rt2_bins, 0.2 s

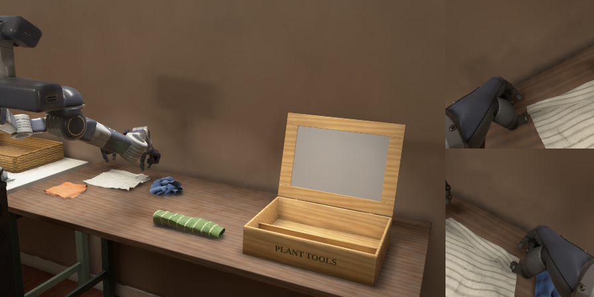R 724 -44 882, 3 26 -97, 100 1 3, 20, tips 15 22 124, 15 71 125, 6 44 74, -10 40 66, -21 39 59. L 742 192 884, 3 -23 -97, -100 -1 -3, 20, tips 15 -23 124, 15 -71 126, 6 -44 74, -10 -40 66, -21 -39 59. Base. Camera -999 -1355 1538, 86 45 -25, 47 -88 2

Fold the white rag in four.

0 118 125 133 125 130 128 202 128 128 128 128 128 128 128 128 128 128 128 128 128 128 128 111 125 130 130 129 128 202 128 128 128 128 128 128 128 128 128 128 128 128 128 128 128 128 128 128
